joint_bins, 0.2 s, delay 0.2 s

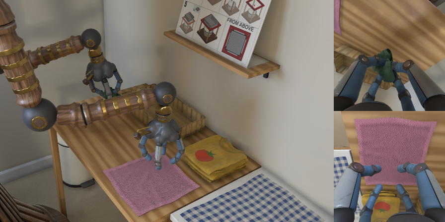R joints 25 7 -11 94 1 -101 -65, 572 -377 109, 0 0 -100, 63 78 0, 69, tips 0 -44 179, 44 0 179, 0 44 179, -44 0 179. L joints -30 -1 3 113 -8 -100 16, 533 54 184, 24 3 -97, -96 16 -23, 21, tips 0 12 178, 27 0 175, 1 -28 176, -13 -5 179. Torso joints 595. Base. Camera -2 -1338 998, 45 73 -52, 87 -50 5

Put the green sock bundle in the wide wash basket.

128 128 128 128 128 128 128 90 128 128 128 128 128 128 128 128 128 128 128 128 128 128 128 128 128 128 128 7 128 128 128 128 128 128 128 128 128 128 128 128 128 130 121 128
